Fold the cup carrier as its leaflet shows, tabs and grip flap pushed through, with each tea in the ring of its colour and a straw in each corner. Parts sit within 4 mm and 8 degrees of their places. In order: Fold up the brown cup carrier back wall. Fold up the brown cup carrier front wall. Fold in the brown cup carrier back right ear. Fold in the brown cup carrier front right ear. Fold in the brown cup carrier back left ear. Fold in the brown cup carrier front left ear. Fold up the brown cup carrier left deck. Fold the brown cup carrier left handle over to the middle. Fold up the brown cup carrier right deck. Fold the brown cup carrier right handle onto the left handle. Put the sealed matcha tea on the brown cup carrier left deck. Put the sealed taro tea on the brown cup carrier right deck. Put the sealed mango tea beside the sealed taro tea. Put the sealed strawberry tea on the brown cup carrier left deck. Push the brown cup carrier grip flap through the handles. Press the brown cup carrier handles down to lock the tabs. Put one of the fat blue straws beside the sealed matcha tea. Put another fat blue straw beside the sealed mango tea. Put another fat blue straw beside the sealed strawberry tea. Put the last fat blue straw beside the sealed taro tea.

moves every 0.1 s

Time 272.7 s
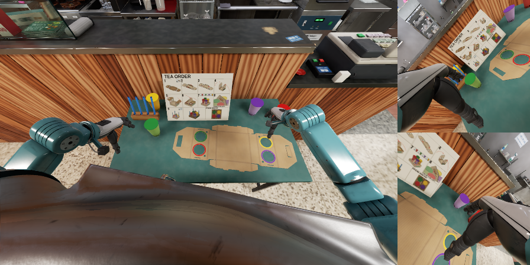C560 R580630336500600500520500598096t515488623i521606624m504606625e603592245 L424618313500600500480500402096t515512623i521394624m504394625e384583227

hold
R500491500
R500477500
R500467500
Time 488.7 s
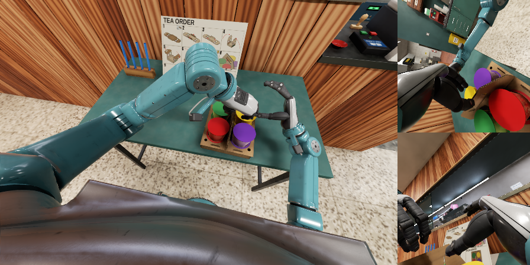C560 R551585332410500544531429564091t515493624i521600625m504600625e567610230 L530587318510591541403500525031t515476624i521430625m504430625e442580304

R484513504e500500498 L500521500
R484514504e500500499 L500513500
R485513504e500500500
R490508503
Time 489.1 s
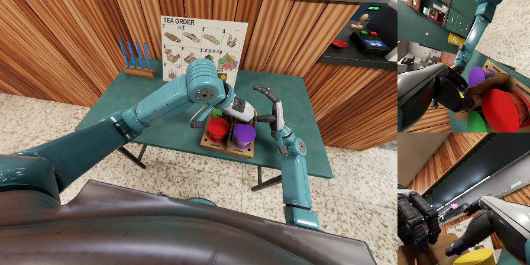C560 R545590334410500544531429563091t515493624i521600625m504600625e567610230 L530593318510591541403500525031t515476624i521430625m504430625e441583302

hold
hold
hold
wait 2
R501500500
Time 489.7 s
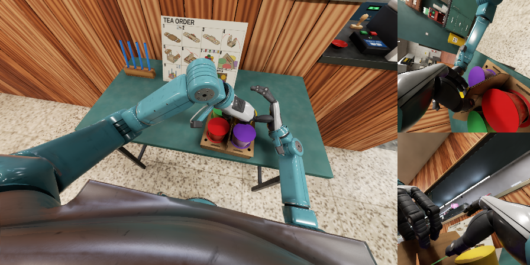C560 R543591334410500544531429563091t515493624i521600625m504600625e567610230 L530593318510591541403500525031t515476624i521430625m504430625e441583302

hold
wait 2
Lt500495500i500505500m500505500
hold
Lt500495500i500505500m500505500
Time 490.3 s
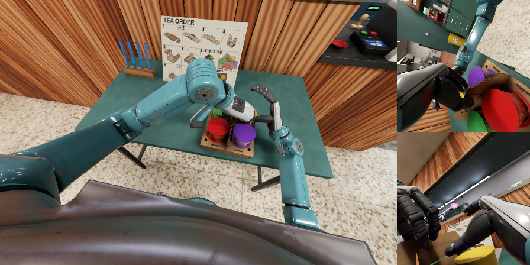C560 R544591334410500544531429563091t515493624i521600625m504600625e567610230 L530593318510591541403500525027t515474624i521433625m504432625e441583302

Lt500495500i500505500m500505500
Li500505500m500505500
Lt500496500i500505500m500505500
Lt500495500i500505500m500505500
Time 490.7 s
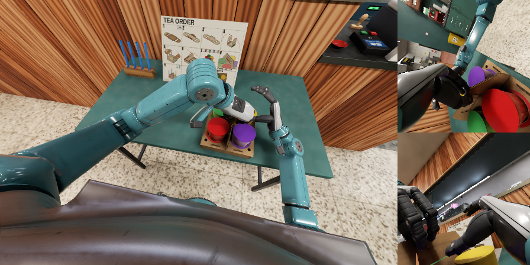C560 R544591334410500544531429563091t515493624i521600625m504600625e567610230 L530593318510591541403500525014t516468625i521440625m504439625e441583302

Li500505500m500505500
Lt500495500i500505500m500505500
Lt500495500i500506500m500505500
Lt500495500i500506500m500505500
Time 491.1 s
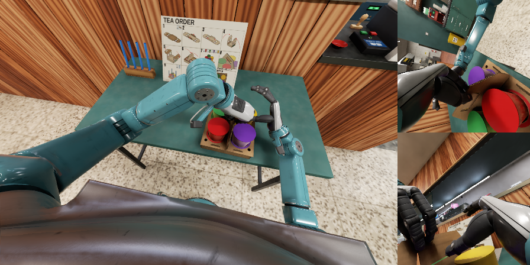C560 R544591334410500544531429563091t515493624i521600625m504600625e567610230 L530593318510591541403500525003t516463625i521446626m504445625e441583302

Lt500499500i500502500m500501500
Lt501485494i499509495m501504497
Lt503470486i498518490m501509495
Lt505461478i498524485m501512493
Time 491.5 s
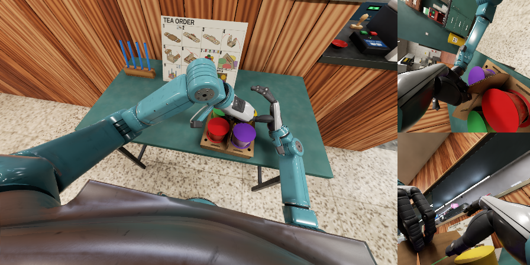C560 R544591334410500544531429564091t515493624i521600625m504600625e567610230 L530593318510591541403500525000t516461624i521448625m504447625e441583302

Lt505464479
Lt505464479m501513493
Lt505464480i498525487
hold
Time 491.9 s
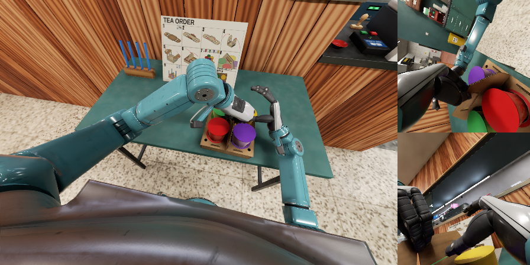C560 R544591334410500544531429564091t515493624i521600625m504600625e567610230 L530593318511591541403500525000t516460624i521448625m509447625e441583302

hold
R498500500
R496501501
R493501502e499500500
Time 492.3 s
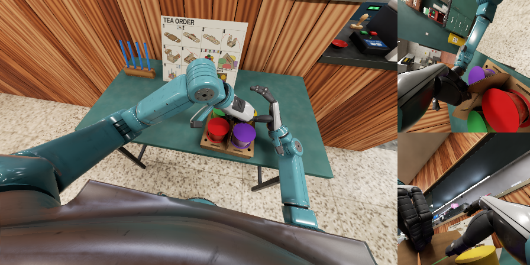C560 R543591334410500544531429564091t515493624i521600625m504600625e567610230 L530593318511591541403500525000t516460624i521448625m509447625e441583302

R492501502e501499500
R494501501e501499499 Lm496514492
Re501500499
L500501499
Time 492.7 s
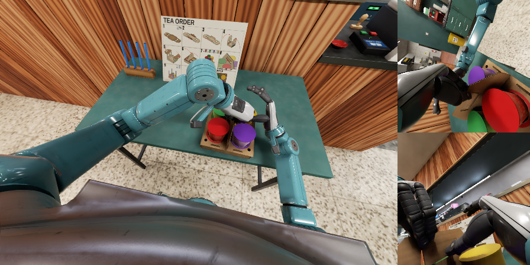C560 R541592335410500544531429564091t515493624i521600625m504600625e567610230 L530593318511591541403500525000t516460624i521448625m509448625e441583302

L500503499
R497500501 L500504499t506464479
R493500502e499500500 L499504500
R490500503e499500501 L499504500
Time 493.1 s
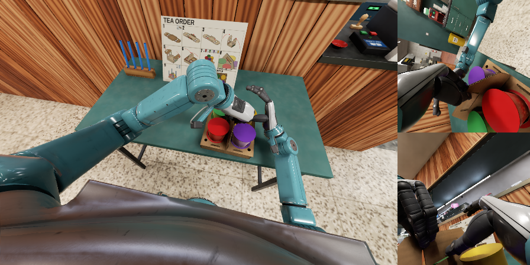C560 R539592336410500544531429564091t515493624i521600625m504600625e567610230 L530593318511590541403500525000t516460624i521448625m509448624e440583302

R490500502e497500501 L500504499
R490500502e495500501 L501505499
R491500502e495500501 L502505499
R491499502e495501501
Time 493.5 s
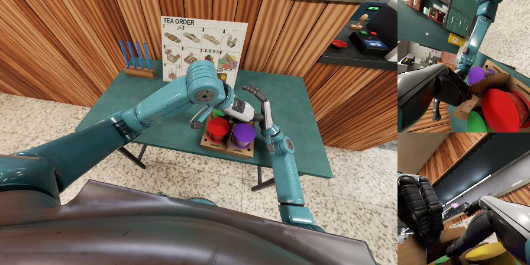C560 R537592336410501544531429564092t513493624i521600625m504600625e566610231 L530593318511590541403500525000t516461624i521449625m508449624e441583302

R490499503e494501501 L502505499
R489498503t504502501e492501501 L502505499t507462479i498522488
R487498503e490501501 L503505499
R487498503501501502500t506504501e489501501 L502505499
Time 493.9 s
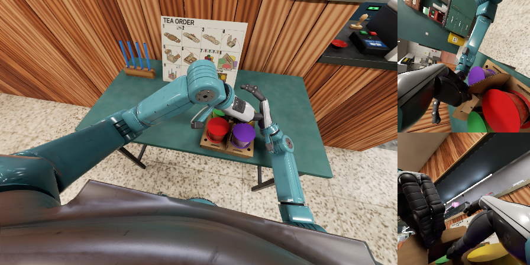C559 R535591337410502544529429564094t512491623i521600625m504600625e566610232 L530593318510590542403500525000t516462624i521450625m508450624e441583302

R490496502501502504500t507505502 L500506499
R493494501502501505500t508506502 L499506500
R494493501t509507502 L498506500
R493494501501501504500t511509503 L497506500t508461478i498521488
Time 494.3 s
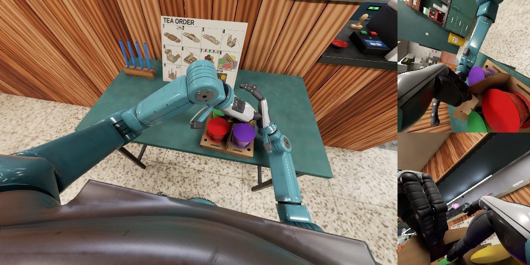C560 R534590337410500544531429563096t510488622i521600625m504600625e565610232 L530593318511590542403500525000t516462624i521450625m508450624e440583302

R494495501t512510503 L498506500
R496497501500501502500t513512504 L499505500
R499501500499501500500t514513504 L500503500
R504503499499501499500t515514504 L500502500m497513492
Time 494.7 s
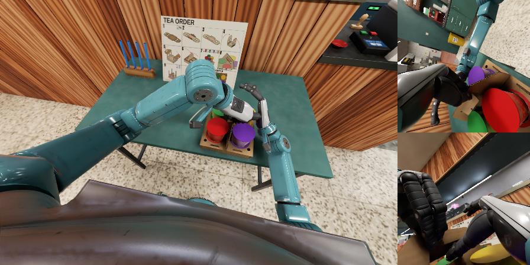C560 R534591337410500544531429563095t512490623i521600625m504600625e565610231 L529593318511590541403500525000t516462624i521450625m508449624e440583302

R512500497t513514503
R520497495t511512502 Lm498512493
R523497494t507509501 Lm500509495
R518499495t503505500 Lm501507497
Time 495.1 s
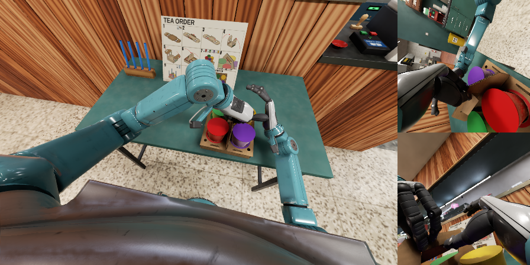C560 R541591335411500545531429563082t525502626i521600625m504600625e568610230 L529593318511591541403500525000t516461624i521449625m503449624e440583302

R509501498t494495499
Rt491491498 Lm500509495
L501502500
Rt495495499
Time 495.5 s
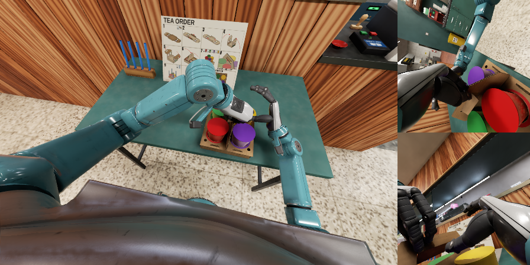C560 R543591334411500545531429563088t517496625i521600625m504600625e569610229 L529593318511591541403500525000t516461624i521449625m503448624e440583302

R505498499 L501501500t504479492i499512495m501505498
R514493496 L501499500t501500500i500500501m501500500
R523489494 Lt500501500i500499500m500499500
R529486493e523495494 Lt500501500i500499500m500498500
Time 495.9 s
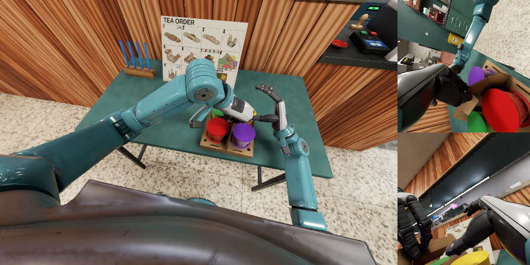C560 R548588333411500545532429563091t515494624i521600625m504600625e573609228 L529593318510591541403500525002t516464625i521447626m504447625e440583302

R529485493 L500498501t500501499i500496500m500498500
R526486493 L500496501t500501499i500495499m500497500
R518490495 L499494501t500507499i500486499m500491500
L499493500t500513500i500482499m500486500
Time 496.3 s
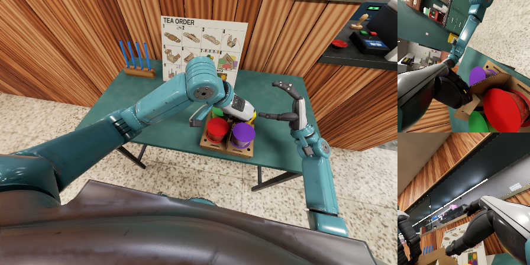C560 R559583330411501545531429563091t515494624i521600625m504600625e581607226 L529591318510591541403500525008t516467624i521444625m504443625e440583302

R502499500 L499494503496500497500t500516500i500481499m500484500
L499496508491501493500t500517500i500483500m500482500
L498498511487501491500i500488500m500486500
L499498511485501490500
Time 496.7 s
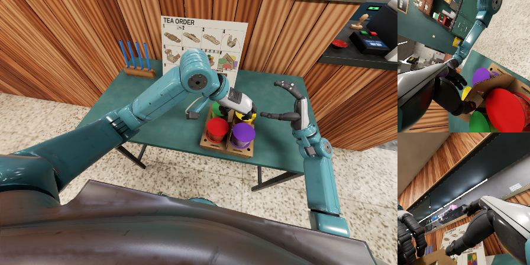C560 R559582330411500545531429563091t515494624i521600625m504600625e581607226 L529590320518594530404511525049t516485624i521421625m504422625e438583302

L499499511485501489500
L499500512486501489500
L499500512486501489500
L499499512485501489500
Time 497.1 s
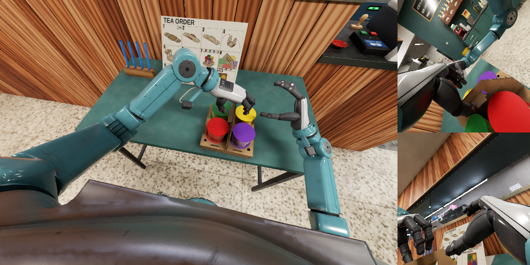C560 R559582330411500545532429563091t515494624i521600625m504600625e581607226 L529589324534594509408531522054t516488624i521419625m504419625e436586300

L499500511486501489500
L499501510487501488500
L497503507490501486500
L495505503494500484500
